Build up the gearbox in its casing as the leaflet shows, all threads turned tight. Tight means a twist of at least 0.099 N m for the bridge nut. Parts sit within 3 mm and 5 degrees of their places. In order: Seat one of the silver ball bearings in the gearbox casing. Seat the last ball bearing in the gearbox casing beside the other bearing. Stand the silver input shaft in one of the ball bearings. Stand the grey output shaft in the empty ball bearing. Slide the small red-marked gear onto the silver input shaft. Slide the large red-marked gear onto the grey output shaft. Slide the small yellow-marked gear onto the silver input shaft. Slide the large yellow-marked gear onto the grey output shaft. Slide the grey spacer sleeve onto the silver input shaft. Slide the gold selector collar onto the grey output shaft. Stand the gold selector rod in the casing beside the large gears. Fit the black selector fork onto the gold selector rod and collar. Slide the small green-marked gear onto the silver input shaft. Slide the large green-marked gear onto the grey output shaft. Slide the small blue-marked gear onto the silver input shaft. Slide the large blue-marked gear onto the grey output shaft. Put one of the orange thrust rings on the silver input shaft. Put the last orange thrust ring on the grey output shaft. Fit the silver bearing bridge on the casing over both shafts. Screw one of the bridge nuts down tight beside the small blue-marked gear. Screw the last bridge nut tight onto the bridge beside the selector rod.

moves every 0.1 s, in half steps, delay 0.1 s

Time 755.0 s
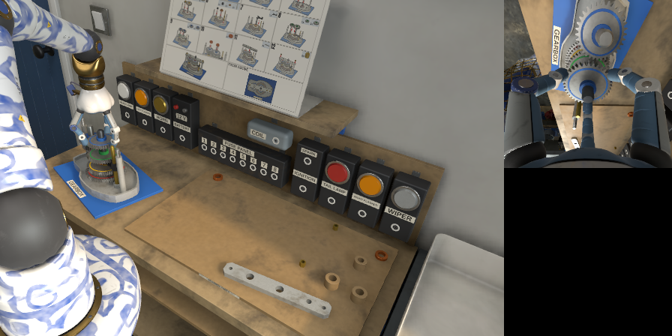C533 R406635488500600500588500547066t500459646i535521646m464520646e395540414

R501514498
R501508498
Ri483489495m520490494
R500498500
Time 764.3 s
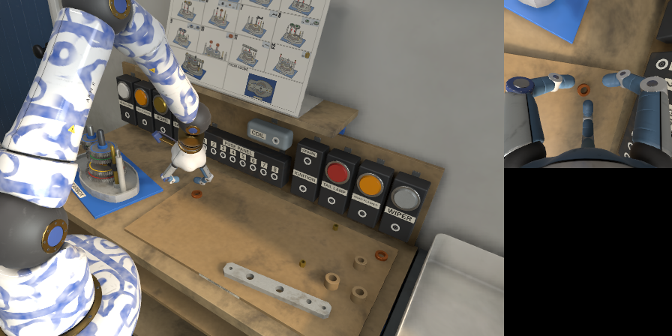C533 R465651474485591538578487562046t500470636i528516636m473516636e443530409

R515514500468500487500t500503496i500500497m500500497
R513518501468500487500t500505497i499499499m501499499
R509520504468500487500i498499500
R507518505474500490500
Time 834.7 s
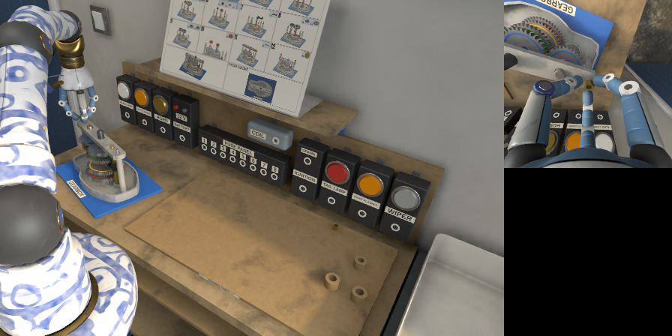C533 R387628509500600500440500580020t500482646i515509647m484509646e400556429

R500500500500394500500e507502503
R500500500500394500500
R501500498501394498500
R501500498500392500500
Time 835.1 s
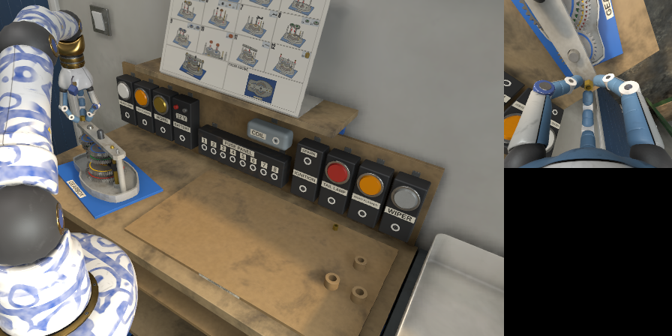C533 R387628509500600500401500513020t500482646i515509647m484509646e403556430

R498500499500392500500
R500500500500392500500
R500500500500392500500
R500498500500394500500
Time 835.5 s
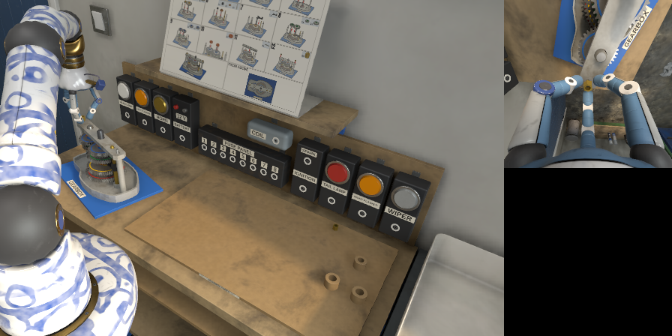C533 R387628509500600500422500437020t500482646i515509647m484509646e406556431

R500498500502394501500
R501500498502422501500
R501500498500464500500
R500500500500492500500
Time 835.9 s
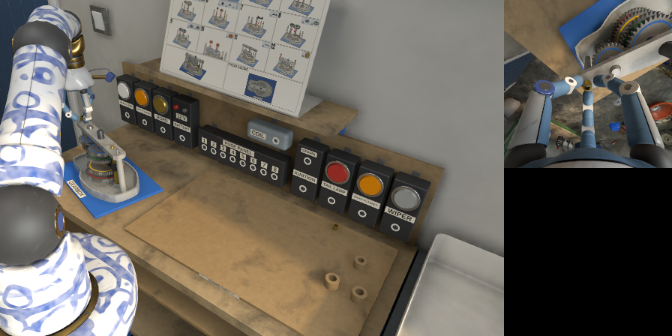C533 R387628509500600500477500403020t500482646i515509647m484509646e409556432

hold
hold
hold
R502500501500502500500t500502501i497498500m502499501
R502498501500506500500t500504501i496497500m504498501
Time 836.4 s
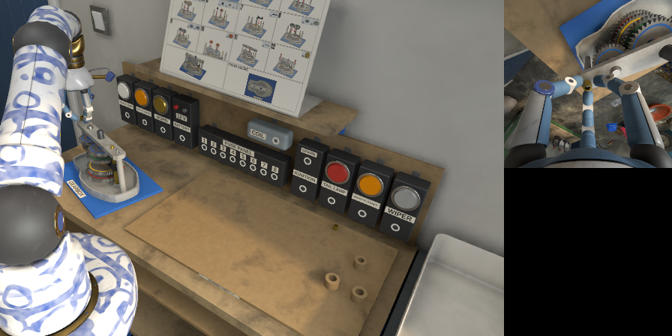C533 R387628509500600500477500403019t500483646i515509647m485509647e409556432

R500498500500512500500t500505500i495497500m504498500
R500500500500522500500t500506500i495497500m506497500
R500500500500556500500t500506500i495497500m502499499
R500500500500590500500t500502499i497498498m503498498e480500496
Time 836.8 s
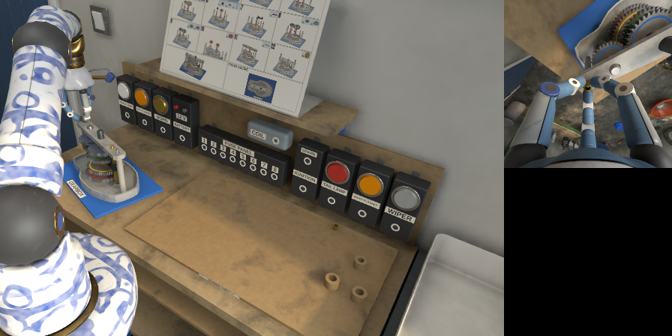C533 R387628510500600500456500410010t500488648i511506648m488508648e408556432

R500500500500606500500t500505496i492496495m509494494
R500500500500608500500t500509494i487493491m514490491
R500500500498608499500t500511494i485493491m514490491
R500498500498606499500t500510495
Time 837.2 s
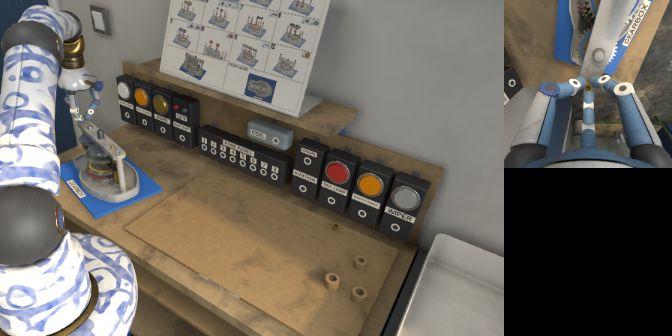C533 R387628509500600500408500460008t500489646i510505646m489507646e405556431

R502498501500608500500
R502498501500610500500m513491492
R502498501500610500500
R502498501500608500500
